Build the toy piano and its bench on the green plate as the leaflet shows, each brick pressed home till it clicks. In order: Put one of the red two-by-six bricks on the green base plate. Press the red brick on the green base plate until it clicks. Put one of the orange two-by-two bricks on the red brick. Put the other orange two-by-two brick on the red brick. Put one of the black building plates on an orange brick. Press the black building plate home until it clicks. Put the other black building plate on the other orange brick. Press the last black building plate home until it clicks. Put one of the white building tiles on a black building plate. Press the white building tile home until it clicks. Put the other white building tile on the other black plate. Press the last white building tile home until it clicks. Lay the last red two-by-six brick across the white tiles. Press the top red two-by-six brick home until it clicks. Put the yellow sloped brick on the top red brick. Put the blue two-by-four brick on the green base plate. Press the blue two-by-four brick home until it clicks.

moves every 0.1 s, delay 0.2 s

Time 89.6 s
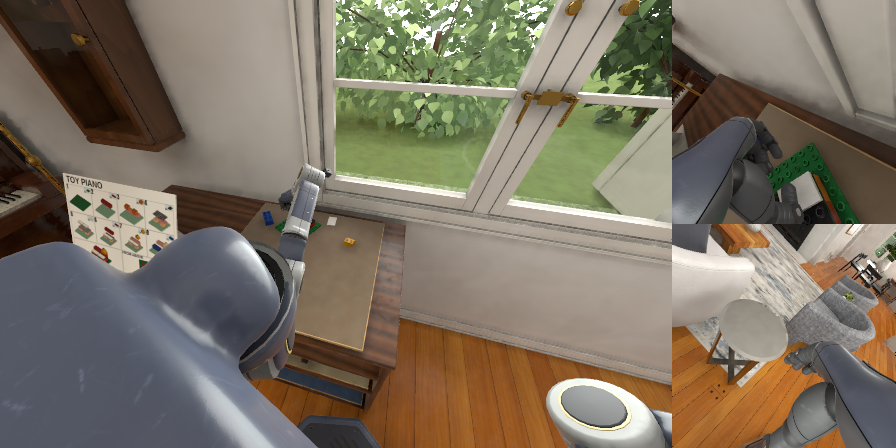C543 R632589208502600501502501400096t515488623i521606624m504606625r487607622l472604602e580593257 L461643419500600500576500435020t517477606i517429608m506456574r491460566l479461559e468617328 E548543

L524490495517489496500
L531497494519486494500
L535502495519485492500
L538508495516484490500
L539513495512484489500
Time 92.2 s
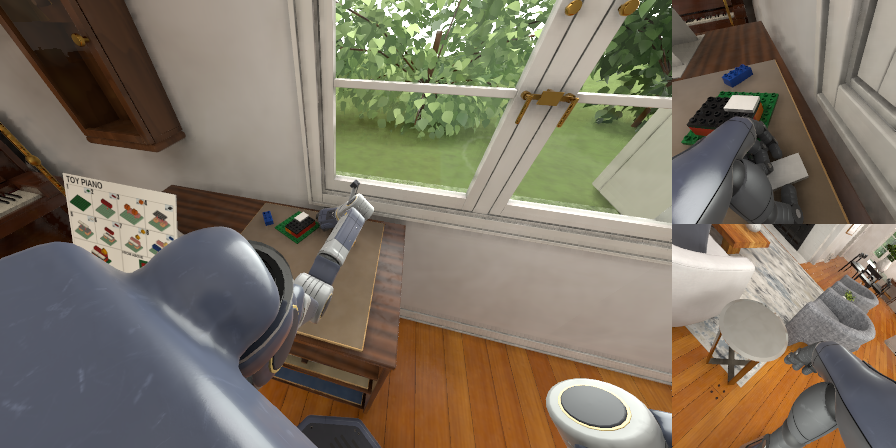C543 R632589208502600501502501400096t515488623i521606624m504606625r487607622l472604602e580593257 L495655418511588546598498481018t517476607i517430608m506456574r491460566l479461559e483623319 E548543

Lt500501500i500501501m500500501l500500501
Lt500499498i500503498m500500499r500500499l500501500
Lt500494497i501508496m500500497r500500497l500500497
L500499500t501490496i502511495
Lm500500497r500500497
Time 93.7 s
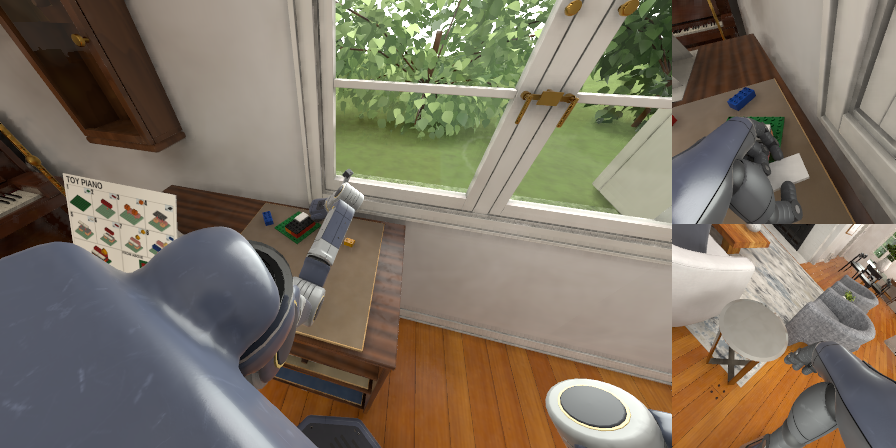C543 R631589208502600501502501400096t515488623i521606624m504606625r487607622l472604602e580593257 L487641415516588544595498470015t517475607i518433608m506456565r490459558l478459553e478625317 E548543

L454500485501518500500t500495498i501506498r499499499l500500499
L459508487501516499500t500493497i501508497
L468514489501512499500t500492497i501509496r500499499
L481516493501507500500t500491497i501510496
L492512496501503500500t501489496i502511495
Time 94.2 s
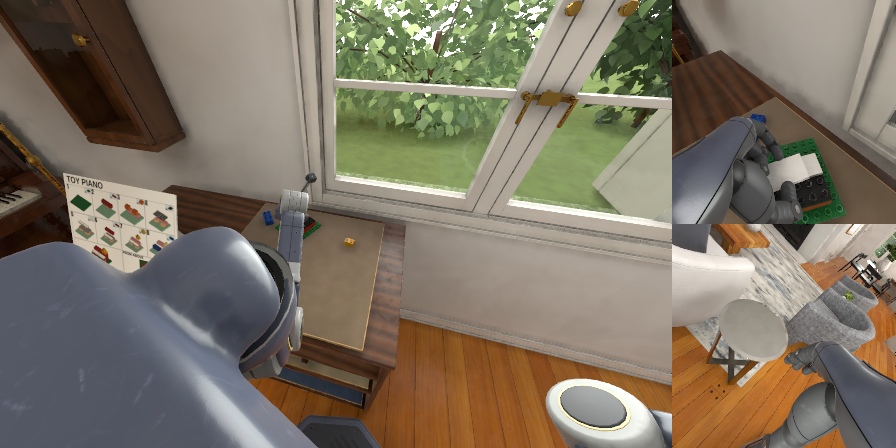C543 R632589208502600501502501400096t515488623i521606624m504606625r487607622l472604602e580593257 L463638408530588537580497441016t517475607i518433608m506455562r490458556l478458551e468632304 E548543

L497505498t501491496i502510495
L499501499t500495498i501506498
L500500499500500501500
hold
hold
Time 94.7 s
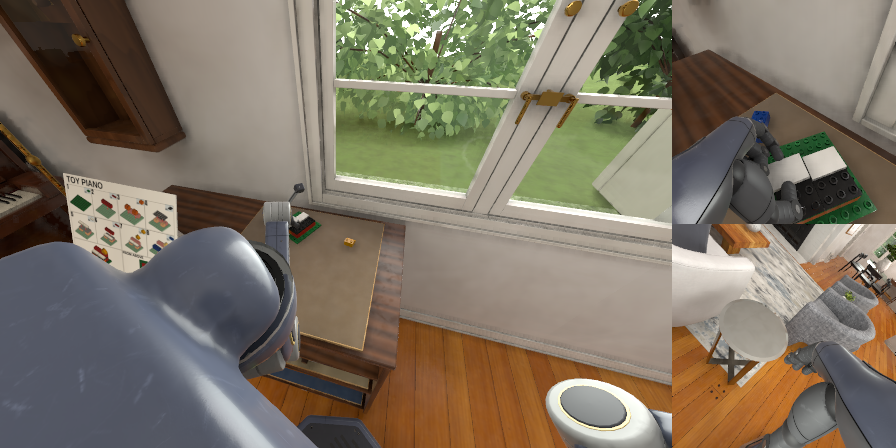C543 R632589208502600501502501400096t515488623i521606624m504606625r487607622l472604602e580593257 L458644406533587536576498435016t517475607i517433608m506455562r490457556l478458551e467633299 E548543

L501502499500501500500
L501505500500502500500
L500505500
L500503499
L501501500
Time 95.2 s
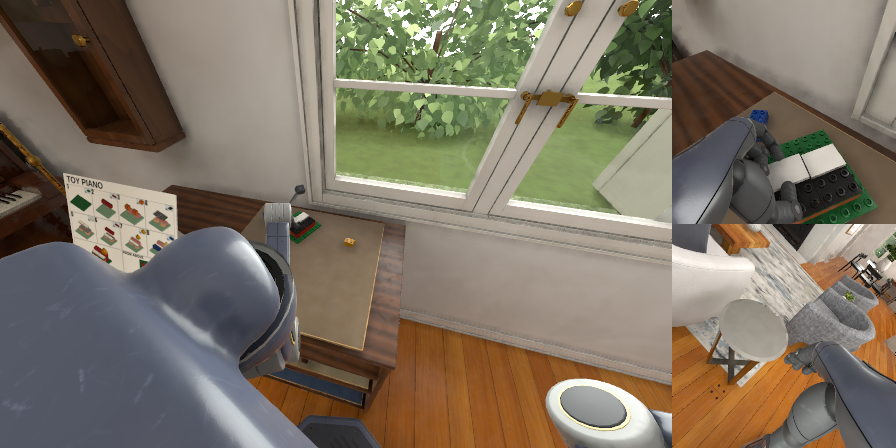C543 R632589208502600501502501400096t515488623i521606624m504606625r487607622l472604602e580593257 L458645406533588535575498434016t517475607i517433608m506455562r490457556l478458551e468633299 E548543

L502501500t500494497i501507497
hold
L502501499
L500501500t500493497i502508496
L498501501t500492497i502510496
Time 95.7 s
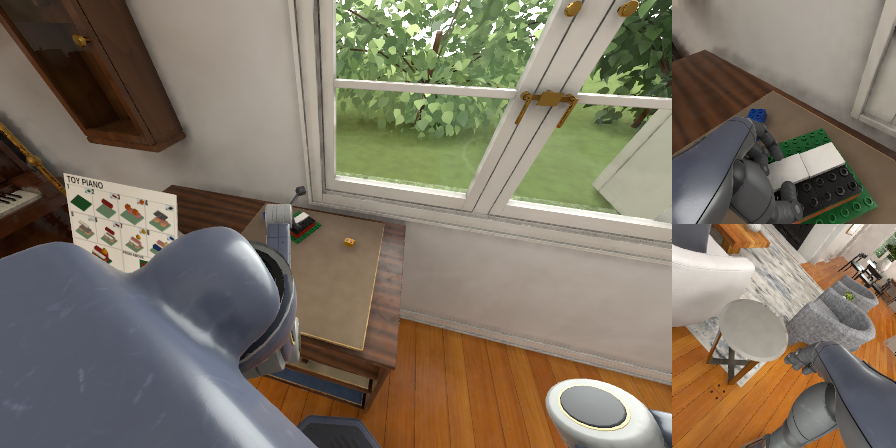C543 R632589208502600501502501400096t515488623i521606624m504606625r487607622l472604602e580593257 L458646407533588535575499434016t517475607i517433608m506455562r490457556l478458551e468633299 E548543

L498500500t500490496i502511495
L500500498t500489496i502512495
L500502498t500490496i502511495
L500504498499500500500t499491497i501509496
L501505498t499490496i501510496
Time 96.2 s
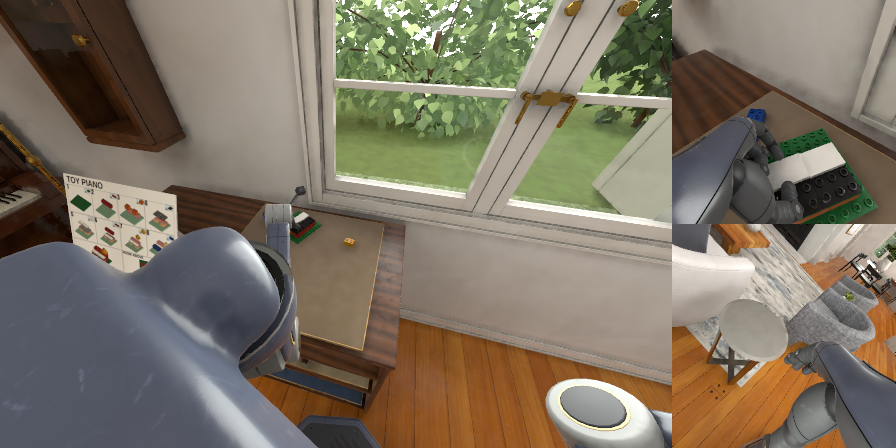C543 R632589208502600501502501400096t515488623i521606624m504606625r487607622l472604602e580593257 L458646407533588535575498434016t518475607i518433607m506455562r490457556l478458551e468633299 E548543

L501506498t499489496i501512495
L500507498t500488495i502513494
L500506498
L500504498
L500501498
hold
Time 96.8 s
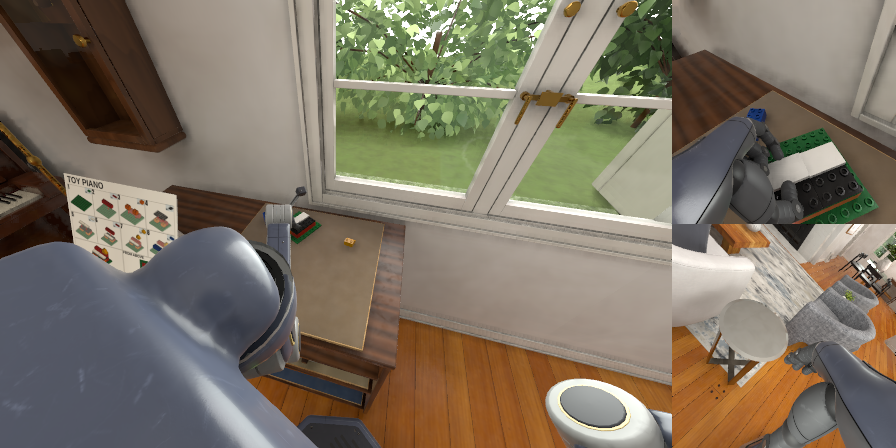C543 R632589208502600501502501400096t515488623i521606624m504606625r487607622l472604602e580593257 L458647407532588535575499434016t518475606i518433607m506455562r490457556l478458551e468633299 E548543

L500501499
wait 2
L500500499t500491496i501510496
L500499499t500497499i500504499
Lt500501500i500499500
L500497499t500503500i500498500
L499494500497500503500e495497508
L497491502494500507500t500501500i500498500m500501502r500501501l500501501
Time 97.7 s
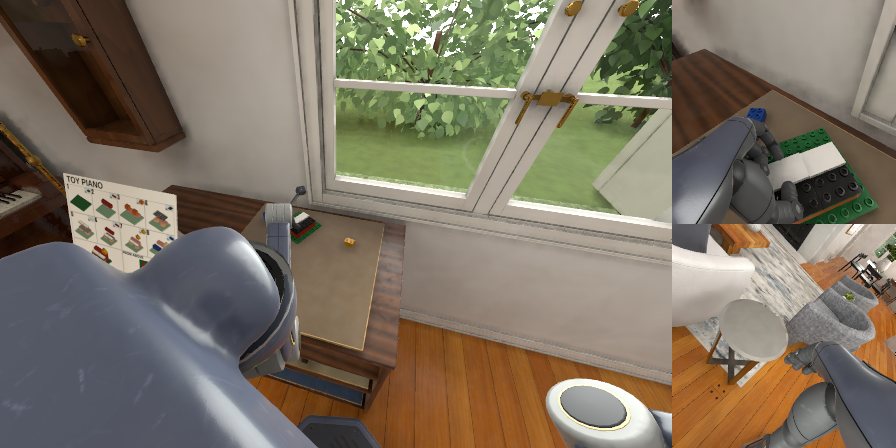C543 R632589208502600501502501400096t515488623i521606624m504606625r487607622l472604602e580593257 L458646406533588534575498434016t518475607i518432607m506455562r490457556l478458551e468633299 E548543

L496492505489500511500i499499500m500501506r500501502
L496495507485500514500t499500500i499499500m500502507r500500505l500501504
L495497507485500515500t499500500m500501507r500501504
L495499506486500514500m500500506r500502507l501501506
L496501505488500511500r500501505
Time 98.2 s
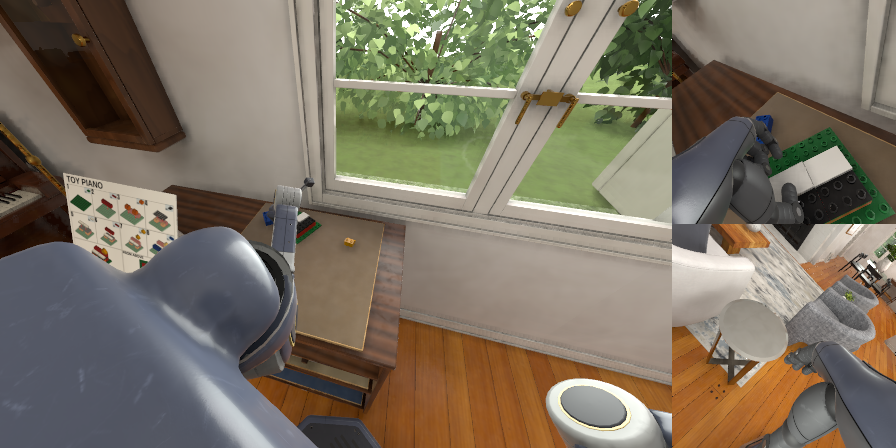C543 R632589208502600501502501400096t515488623i521606624m504606625r487607622l472604602e580593257 L456644408515597516575499434019t517477607i517430607m506457569r490458559l478460553e465629310 E548543

L497502503492500508500r500501504l501501504
L499503501496500504500m500500501r500500502
L500504499m500500501
L500505498
L500508497500500500500
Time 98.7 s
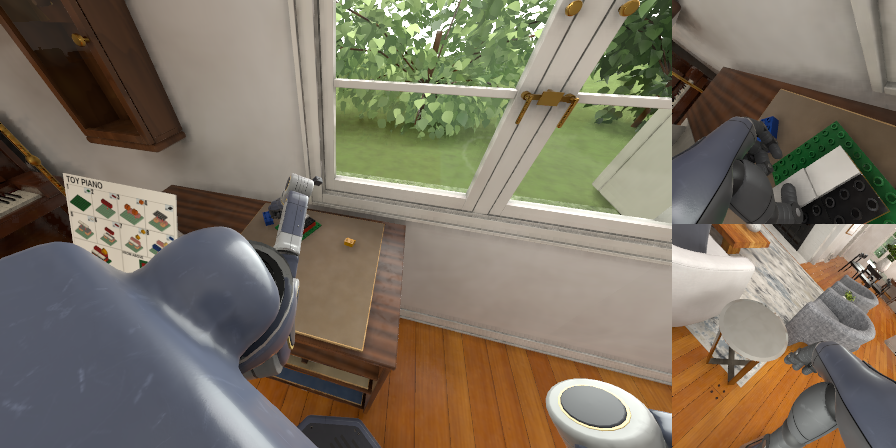C543 R632589208502600501502501400096t515488623i521606624m504606625r487607622l472604602e580593257 L454645410500600500575500434019t517477607i517430607m506457574r490460566l479461559e465623319 E548543

L500511497499500500500
L499514497498500500500
L499517497498500501500
L499517497
L498517497t501503504
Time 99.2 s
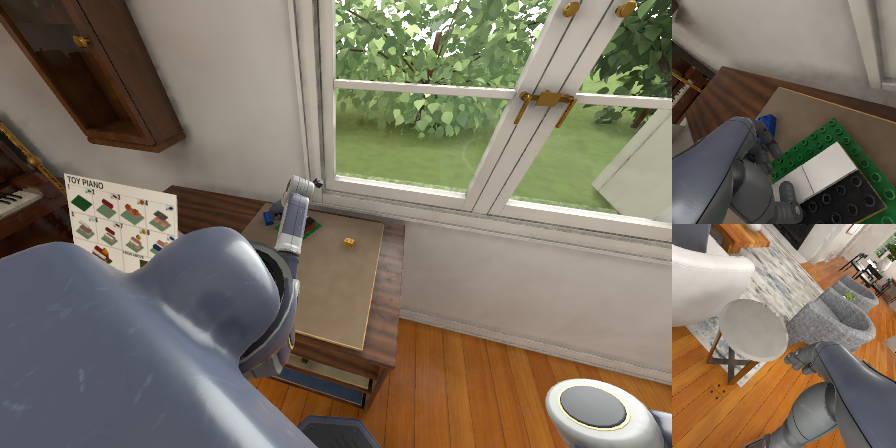C543 R632589208502600501502501400096t515488623i521606624m504606625r487607622l472604602e580593258 L454647410500600499575500434017t517475604i517430607m506457574r490460566l479461559e465623320 E548543

L498516497t501504505
L497511498t501505506
L498506499500500499500
L498501500t500505506
L499497499501500500500t500505505
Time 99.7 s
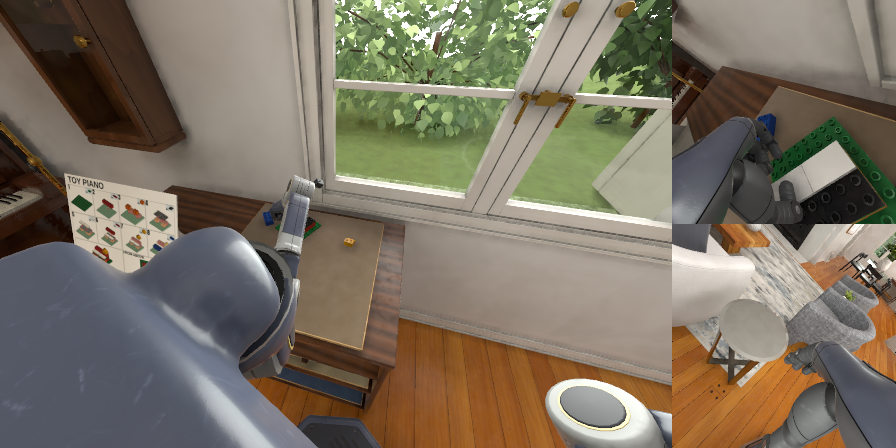C543 R632589208502600501502501400096t515488623i521606624m504606625r487607622l472604602e580593258 L454647411500600499575499434017t517475604i517430607m506457574r490460566l479461559e465623320 E548543

L499493499t500504504
L500489498
L500482498t500500499e496496505
L500480499501500500500t500497497
L499486499t500497497
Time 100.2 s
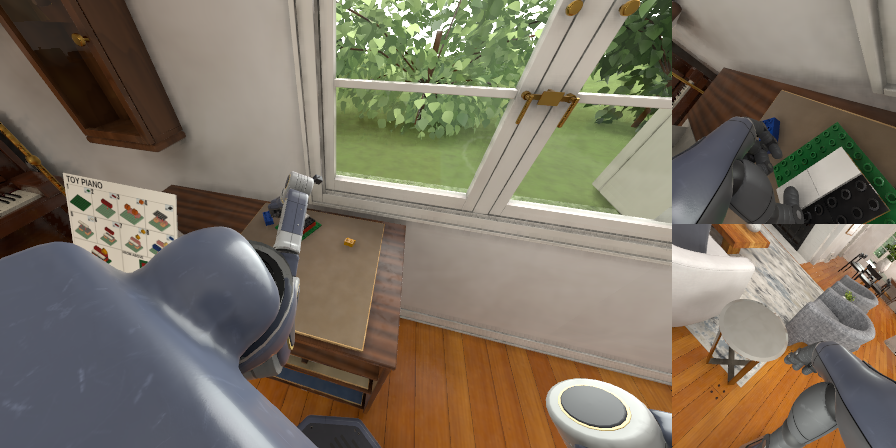C543 R632589208502600501502501400096t515488623i521606624m504606625r487607622l472604602e580593257 L454643410500600500575500434022t517480610i517430607m506457574r490460566l479461559e465623320 E548543

hold
Lt500499499
hold
Li500500501
Lt501502503i499496506
Lt501511513i498486514
Lt500523517i498473515
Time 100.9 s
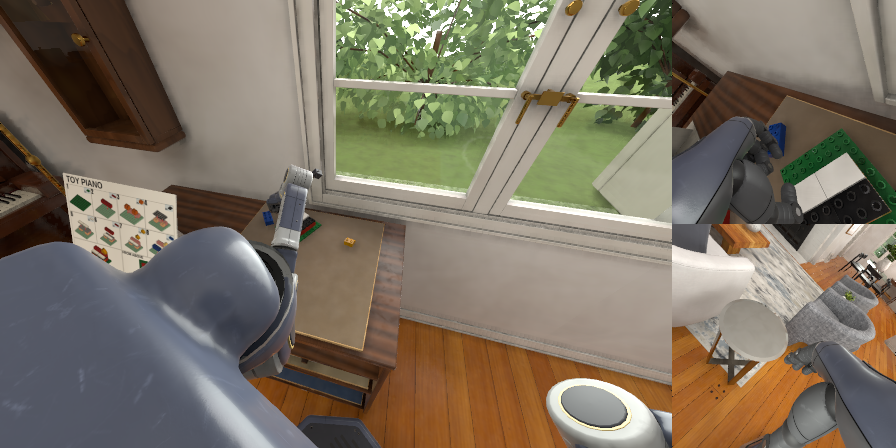C543 R632589208502600501502501400096t515488623i521606624m504606625r487607622l472604602e580593257 L454638410500600500575500434019t517477606i517429608m506457574r490460566l479461559e464621322 E548543

Lt499530513i500471509
Lt498524504
Lt498513499i501493499
hold
hold
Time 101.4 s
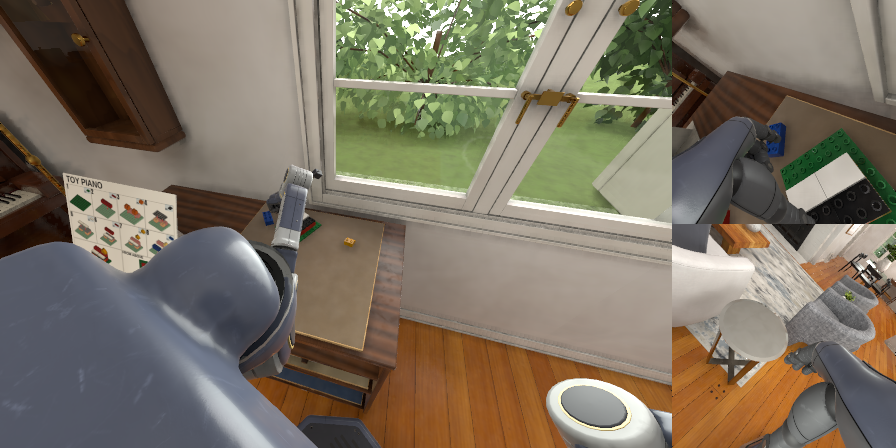C543 R632589208502600501502501400096t515488623i521606624m504606625r487607622l472604602e580593257 L454638410500600500575500434069t516510624i515395624m506457574r490460566l479461559e464621322 E548543

hold
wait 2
L495496494504500499500t500493501i500503500
L489493488508500498500t500484501i500511500
L482493480513501497500t500485501
L475495473517502497500t500488500i500507499
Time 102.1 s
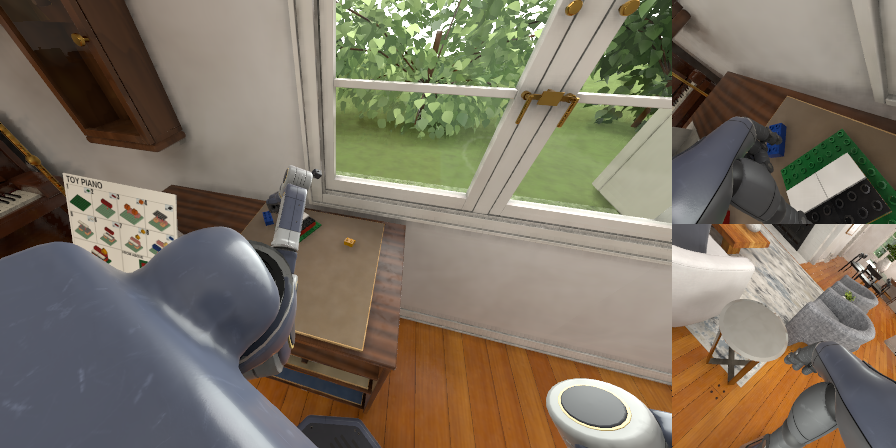C543 R632589208502600501502501400096t515488623i521606624m504606625r487607622l472604602e580593257 L453638409501600503575501434067t515510624i516400625m506457574r490460566l479461559e464622320 E548543

L469497467518503496500t499489500i499509499
L465498464517503496500t499493500i499506500
L462499462514503495500t500495500i500505500
L460501461509504493500t500497500i500503500
L459505462504504491500t501490499i501511499m500500498r500500498l500500499
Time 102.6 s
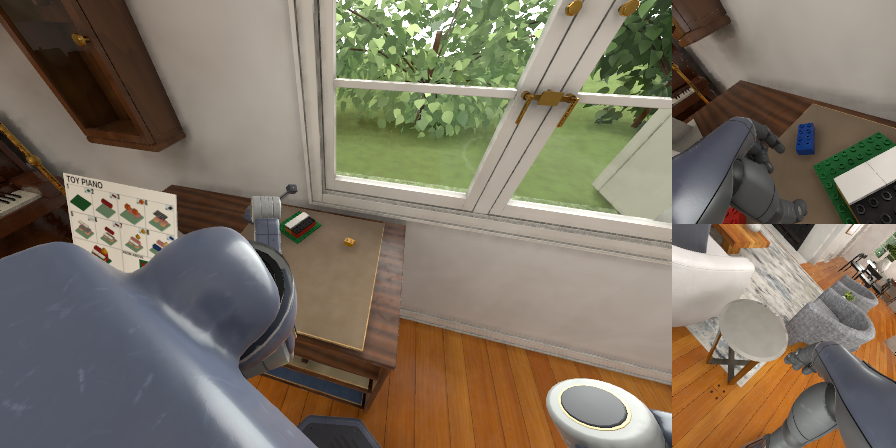C543 R632589208502600501502501400096t515488623i521606624m504606625r487607622l472604602e580593257 L439636396508595532573516434038t515490624i515416625m506457574r490460566l479461559e465634296 E548543

L460507465500505490500t500498500i500504500m500499500r500500501l501500500
L465510469497506489500t500502500i500499500r500500501
L471513474496505489500m500500501r500500501l500500501
L481514483497503491500
L490513491499502495500
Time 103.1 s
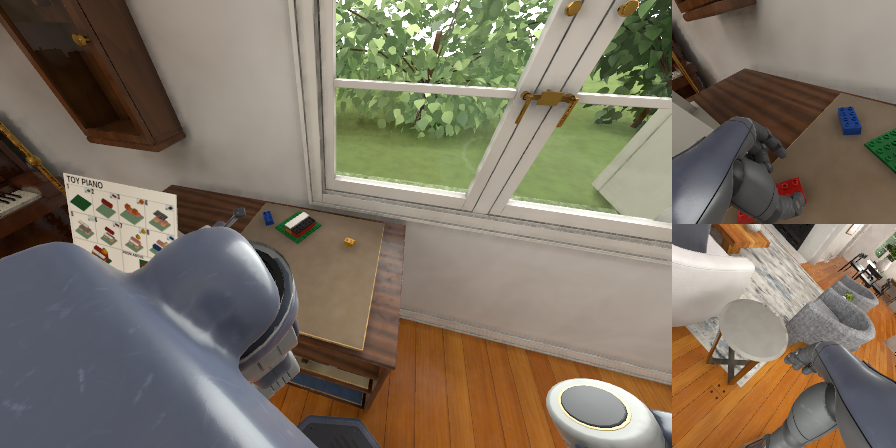C543 R632589208502600501502501400096t515488623i521606624m504606625r487607622l472604602e580593257 L418639376527589536569508428031t515485624i515421625m506456574r490460566l479461559e465636288 E548543

L496508496499501498500
hold
hold
hold
L500504499t500490500i500509500
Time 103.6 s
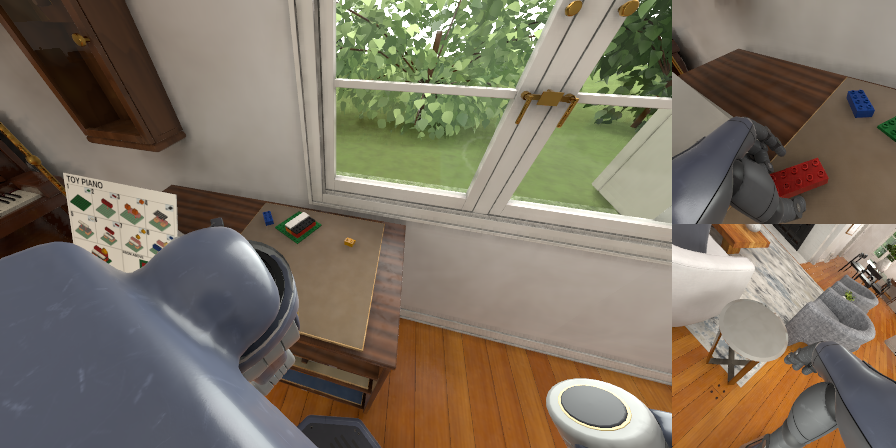C543 R632589208502600501502501400096t515488623i521606624m504606625r487607622l472604602e580593257 L413644371536587532567500426035t515487624i515419625m506456574r490460566l478461560e463635289 E548543

L500508499t500487500i500512500
L500511499t500488500i500512500
L500511499t500489500i500511500
L500507499t500499500i500502500
Lt501488497i502512497m500500498r500500498l500500498
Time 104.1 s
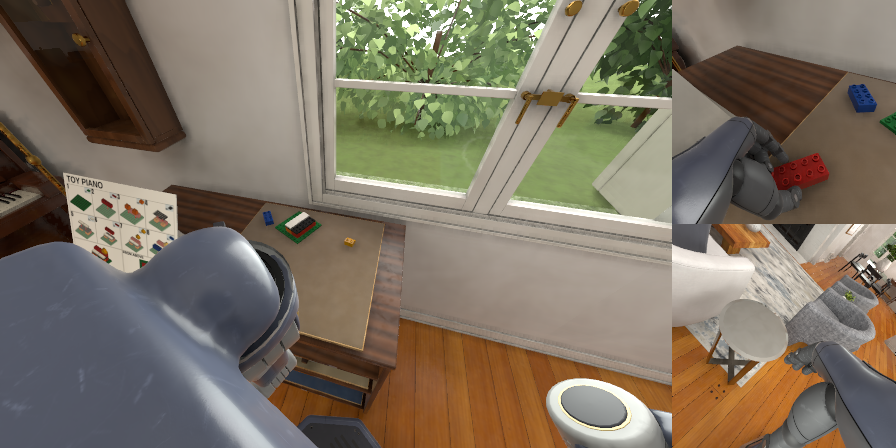C543 R632589208502600501502501400096t515488623i521606624m504606625r487607622l472604602e580593257 L413648371536588532567500426017t515475624i515431625m506456574r490460566l478461560e464635288 E548543

L500502499500501500500t502476491i504523491m500500497r500500497l501500497
Lt502473490i504527490m500500497r500500497
Lt502477492i503522492m500500497r500500497l501499497
L500498499t500485496i501515496m500500497r500500497
L502489500t501484496m500500497r500500497l501499498
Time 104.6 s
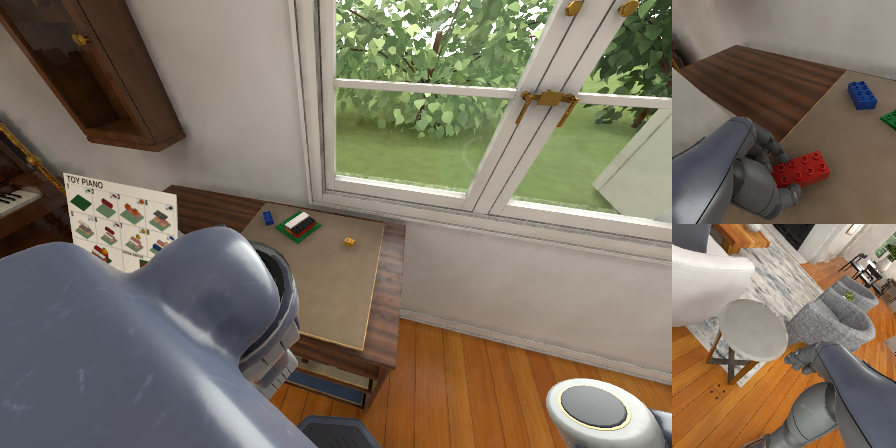C543 R632589208502600501502501400096t515488623i521606624m504606625r487607622l472604602e580593257 L413649371536587532567500425014t516473624i516433625m506456571r490460563l479461557e464636288 E548543

L506477503500499500500t500487497i501512497m500500497r500500497l500500498
L517468510t501488497m500500497l500500498
L530464517500498500500m500500497r500499497l500500498
L542469522500497500500t501485496i502515496m500500497l500499498
L549476527500497500500t502482495i503518495
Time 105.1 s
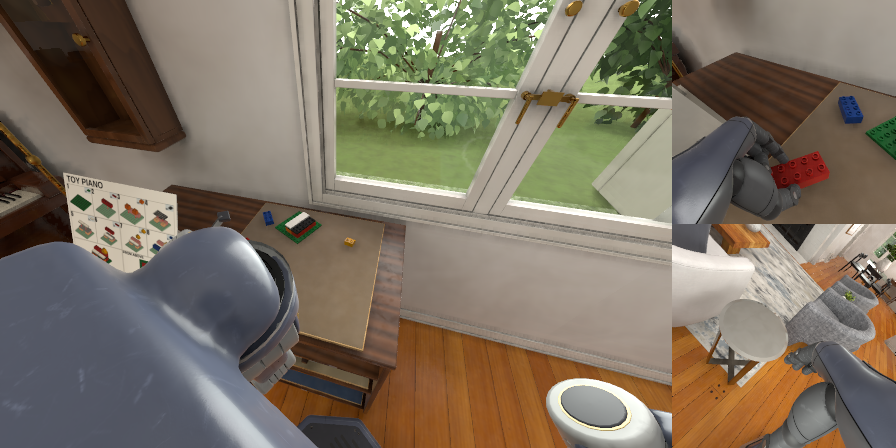C543 R632589208502600501502501400096t515488623i521606624m504606625r487607622l472604602e581593257 L419639375536588533568500426015t515474624i515433625m507456566r490460559l479460553e463635290 E548543

L552484529501496500500t502479493i504521493m500499498r500499499l500499499
L553491529501496500500t502476492i504524491l500499499
L554497530500497500500t503473490i504527489r499499499
L553502530500497500500t503470488i504530487r499499499
L549510527501496499500
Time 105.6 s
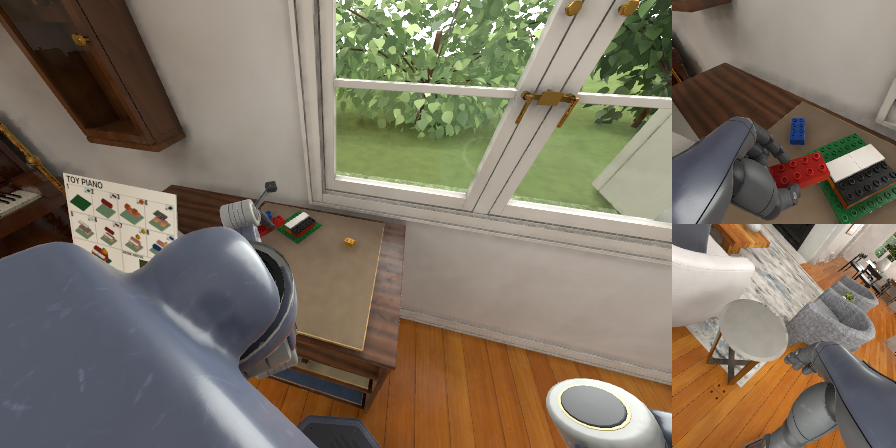C543 R632589208502600501502501400096t515488623i521606624m504606625r487607622l472604602e580593257 L446629391533588535573500431014t515473624i515433625m507455563r490458557l478459551e465634295 E548543

L543515523501497499500r500499499
L528517515500498500500t504474491i500527489
L514517507t506482495i498519493m500499499r500499499
L505511502t506487497i499514496
Lt503488497i502512497
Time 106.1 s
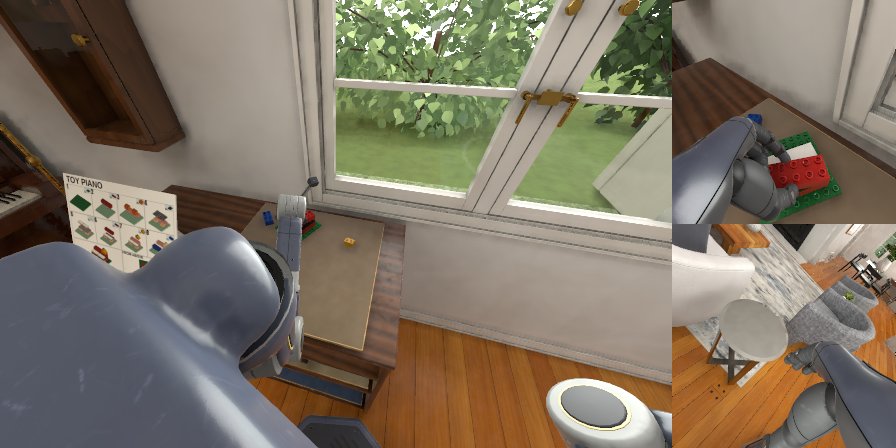C543 R632589208502600501502501400096t515488623i521606624m504606625r487607622l472604602e580593257 L468637403531588537576500435014t513473624i515433625m507455563r490457556l478458551e469633300 E548543

hold
Lt500487497
L499499499
L497501501500502501500
L495502502500503501500
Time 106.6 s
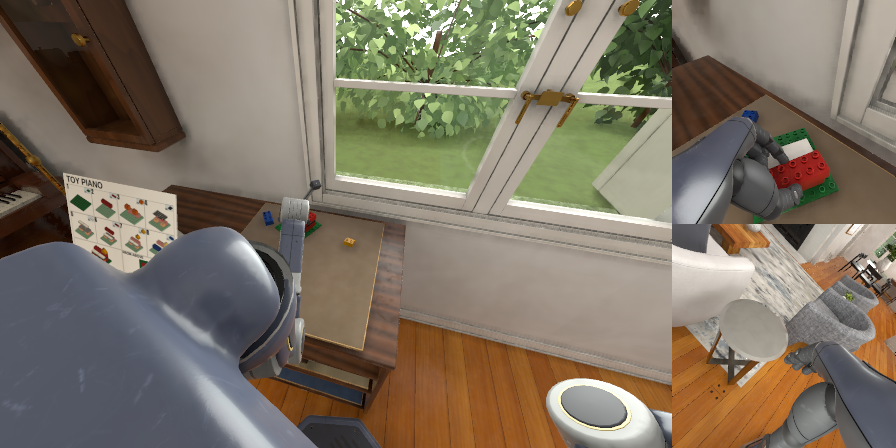C543 R632589208502600501502501400096t515488623i521606624m504606625r487607622l472604602e580593257 L469638404531588537576500435016t517475624i515433625m507454562r490457555l478458551e470633299 E548543

L497503501500502501500
L499503500
L499502500
L498501500
L499501501t500485496i502514496m500501501
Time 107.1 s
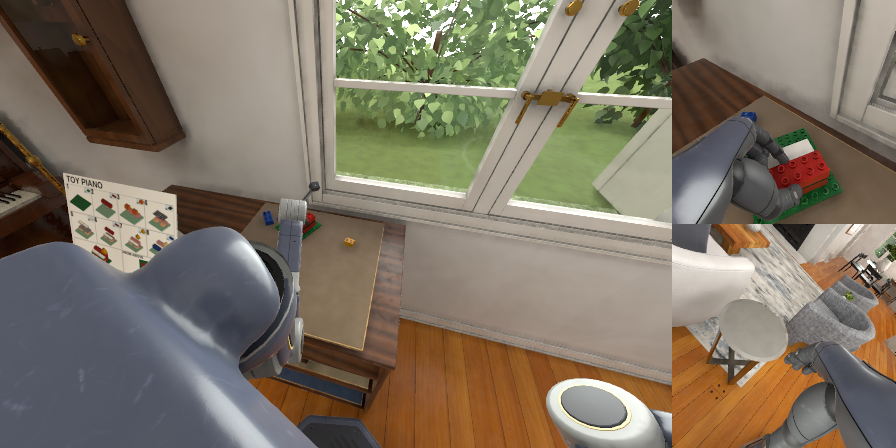C543 R632589208502600501502501400096t515488623i521606624m504606625r487607622l472604602e580593257 L468640405531588536574501433016t516475624i515433625m507454562r490457555l478458551e469633299 E548543

Lt500481495i503517495
L499500499t501478493i504520493
L498500497t501475492i504523492
Lt501472490i504526490
L500500499t501469488i504529488e496499500
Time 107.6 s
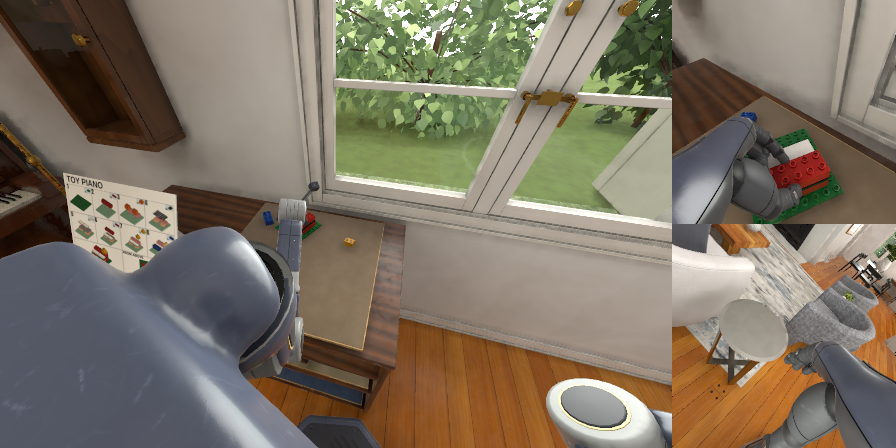C543 R632589208502600501502501400096t515488623i521606624m504606625r487607622l472604602e580593257 L467640405531588536574501433015t516474624i516433625m507455563r490457555l478458551e469633300 E548543

L501503500t501473490i503526489
L501505499t501470489i504529488
L500508498499500500500t502470488
L500510499498500500500
Lt501470489
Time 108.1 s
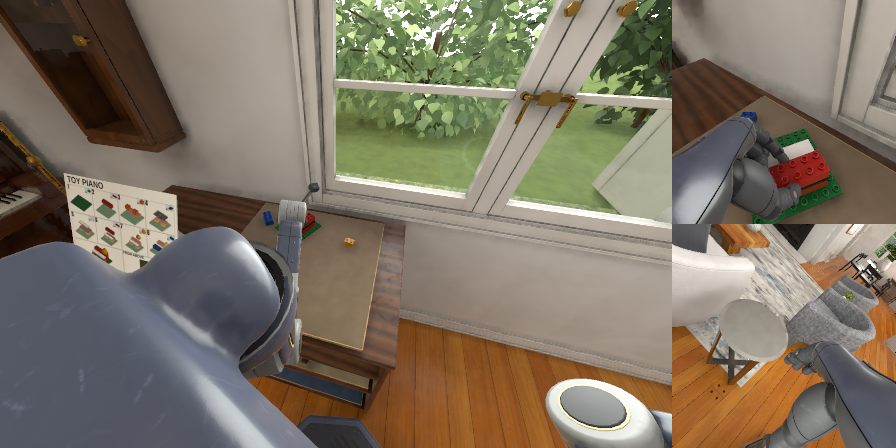C543 R632589208502600501502501400096t515488623i521606624m504606625r487607622l472604602e580593257 L467641405531588536574502433014t516473624i516433625m507455563r490457555l478458551e468633299 E548543

hold
L501505500
L500501500500500500500
L500501500
hold
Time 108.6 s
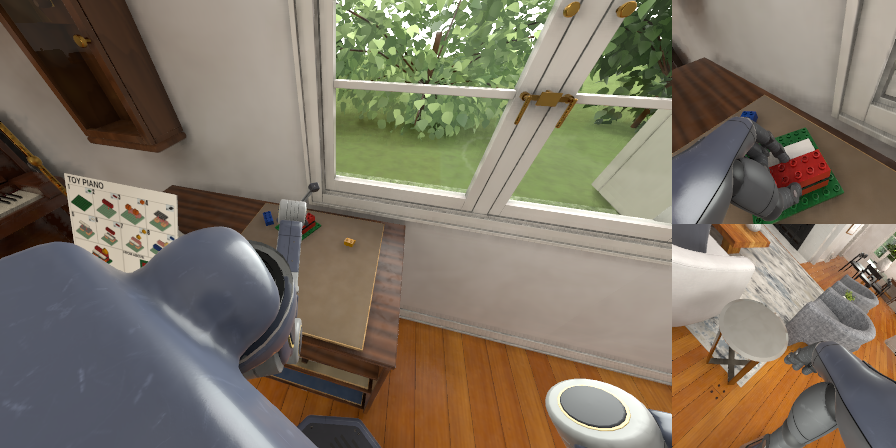C543 R632589208502600501502501400096t515488623i521606624m504606625r487607622l472604602e580593258 L467641405531588536574501433014t517473624i517433625m507455563r490457555l478458551e468633300 E548543

hold
L500500500t500484496i501516496
L500499500t500501500i500501500
Lt500501500i500499500
L500499499t501502500i501497500
Lt500503500i500496500
L500497499t500508500i500492500m500501503r500501502l500501501
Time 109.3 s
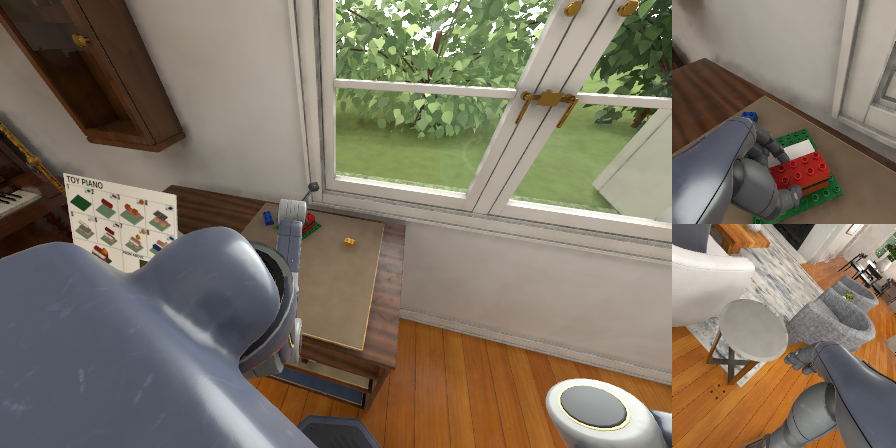C543 R632589208502600501502501400096t515488623i521606624m504606625r487607622l472604602e580593257 L467641405531588536575501433017t516476624i516432625m507455563r490457555l478458551e468633299 E548543

L500489500499500501500t499508500m500501506r500502506l501503503
L499482502496500503500t499505500i499496500m500500506r500501504l501502505
L496485507490501509500m500500506r500503504
L493492511484501514500i499499500m500500505r500501505l500500502
L493496512482500516500m500500504l500500502
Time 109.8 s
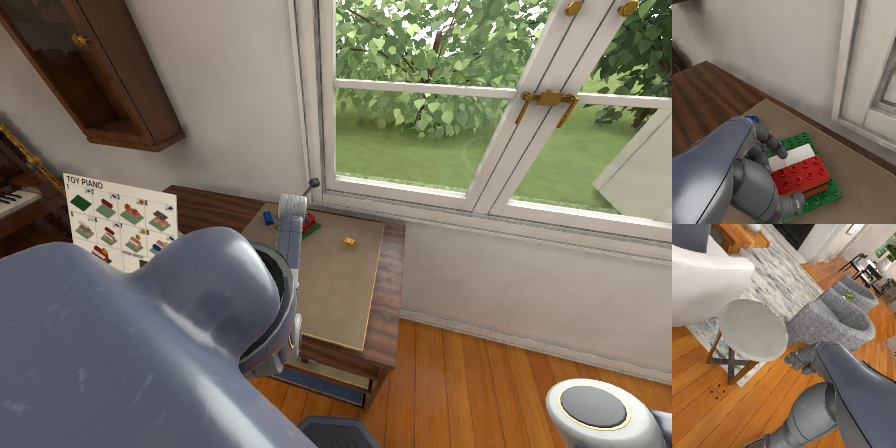C543 R632589208502600501502501400096t515488623i521606624m504606625r487607622l472604602e580593257 L467637406529590534574501433029t516484624i516424625m507456568r490459560l479461554e468632303 E548543

L493499511482500515500r500499503
L495502508486500512500r500500502l500500502
L496504504491500508500m500500501
L498506501496500504500r500500501l500500502
L499506500
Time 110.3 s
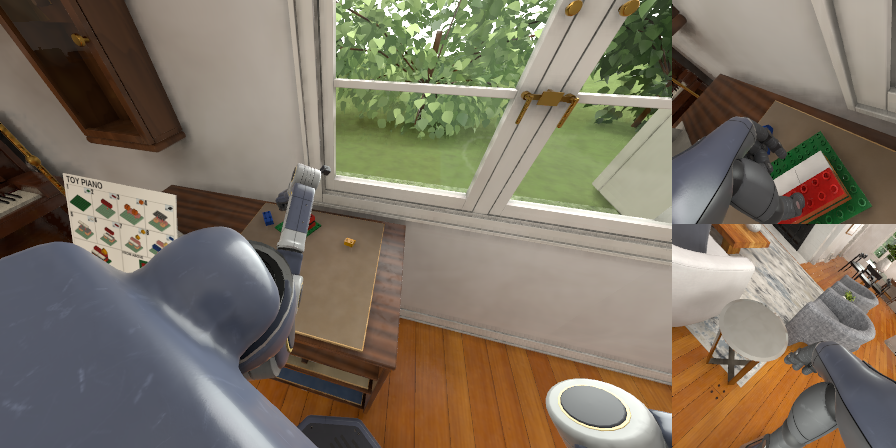C543 R632589208502600501502501400096t515488623i521606624m504606625r487607622l472604602e580593257 L463636410504600504574500433030t515484624i515423625m507456574r490460565l478461557e467621322 E548543

L500508498500500501500l501500501
L500512497499500501500
L500518497499500501500
L500523497498500502500t500500501
L499526496
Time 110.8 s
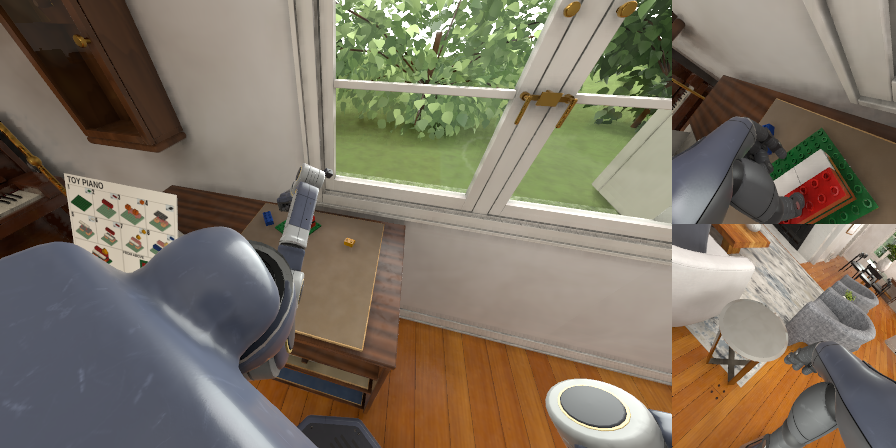C543 R632589208502600501502501400096t515488623i521606624m504606625r487607622l472604602e580593258 L462638412500600500574500432029t515484624i515423625m507456574r490460566l479461559e467620324 E548543

L499530496t500499502
L499531496498499502500
L499531496497499503500t499502502
L497530497
L496529498t499505502
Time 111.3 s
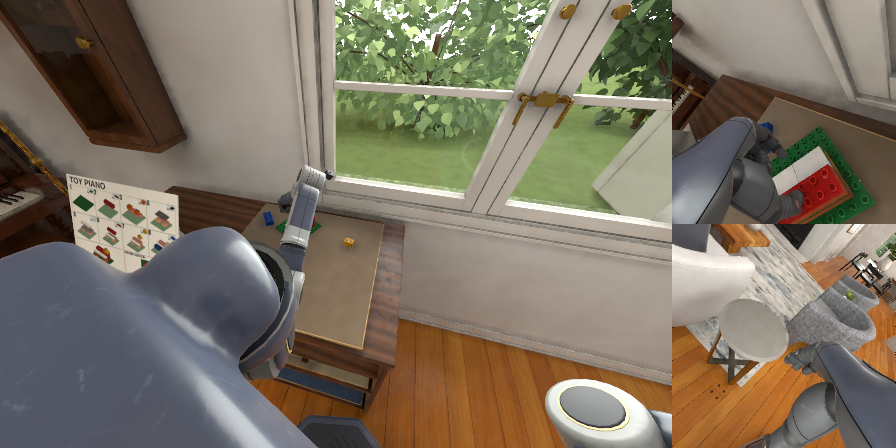C543 R632590209502600501502501400096t515488623i521606624m504606625r487607622l472604602e580593259 L462639413500600500574500432026t515481623i515423625m507456574r490460566l479461559e468621326 E548543

L496522499499500502500
L498515498500500501500t499504502e497506492
L499507499501499501500t499504502e497504494
L499500499
L500495499502500501500
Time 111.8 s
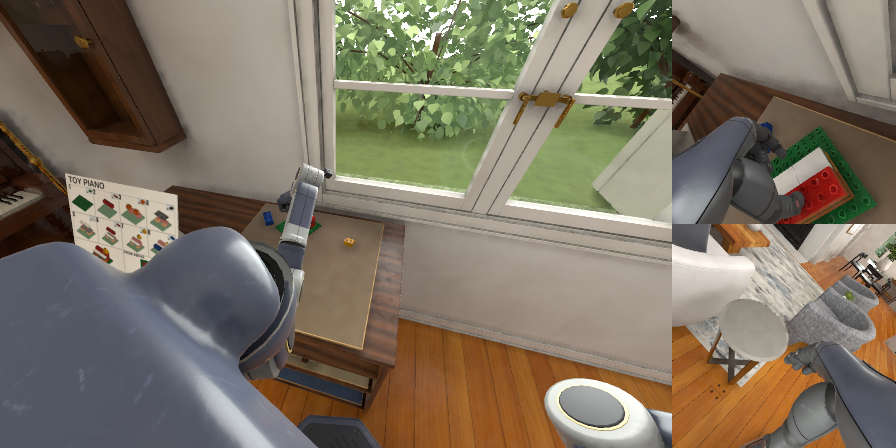C543 R632589209502600501502501400096t515488623i521606624m504606625r487607622l472604602e580593258 L462639412501600498574498432028t515483624i515423625m507456574r490460566l479461559e467620325 E548543

L500491498t500503500
hold
L499496498t501499499
Lt501497499
hold
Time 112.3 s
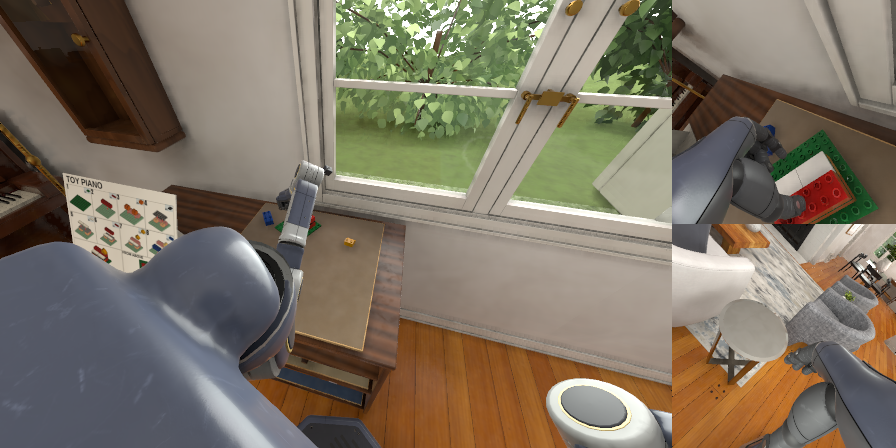C543 R632589208502600501502501400096t515488623i521606624m504606625r487607622l472604602e580593257 L462636411501600500574499433032t514487626i515423625m507456574r490460566l479461559e467620324 E548543

L501498499500501500500t500503499i500496500
L503493497502504501500
L505488495506509501500
L510488492510517501500t500501500
L514490490513524503500
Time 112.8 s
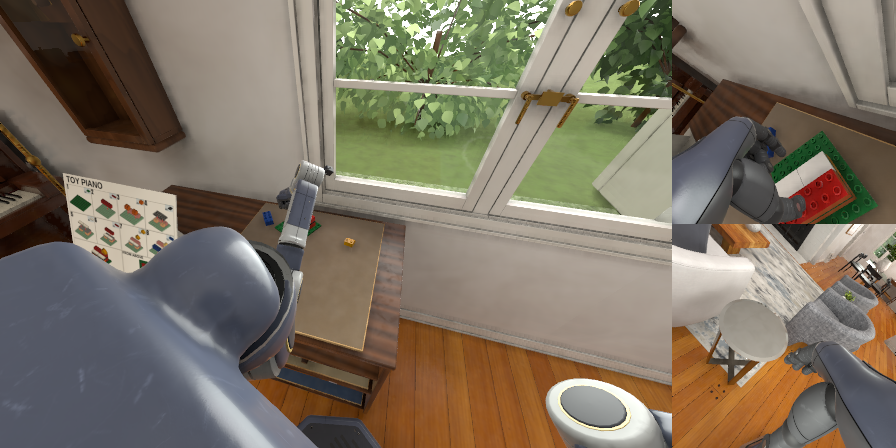C543 R632589208502600501502501400096t515488623i521606624m504606625r487607622l472604602e580593257 L463634411500600502571502429034t515487624i515420625m507456574r490460566l479461559e467620323 E548543

L516493489515528505500
L518495488515530506500
L519497488515531507500
L519499488513531508500
L519500488511532510500
